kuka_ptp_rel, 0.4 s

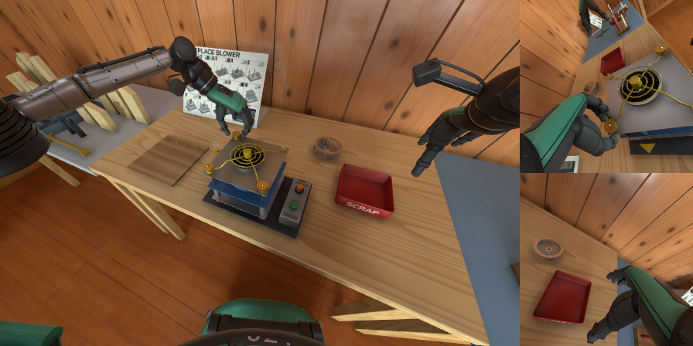R joints 84 81 -63 132 -119 97 -100, 441 -322 221, 0 0 -100, 82 -57 0, 96, tips 15 -12 123, 21 106 124, 4 106 125, -13 107 122, -28 104 102. L joints 98 38 -89 72 121 -70 -60, 576 113 167, 2 0 -100, -2 100 0, 33, tips 15 -23 124, 24 -71 125, 7 -71 125, -10 -40 66, -21 -40 59. Torso joints 233. Base. Head 4 41. Camera 142 6 481, 65 5 -75, 7 -100 -1

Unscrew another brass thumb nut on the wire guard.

R: PTP_REL {A1 0.01, A2 0.00, A3 0.01, A4 0.16, A5 -0.01, A6 0.09, A7 0.12}
L: PTP_REL {A1 0.15, A2 -21.16, A3 0.48, A4 -33.22, A5 1.22, A6 -30.83, A7 -44.11}
L: GRIP(33.2)
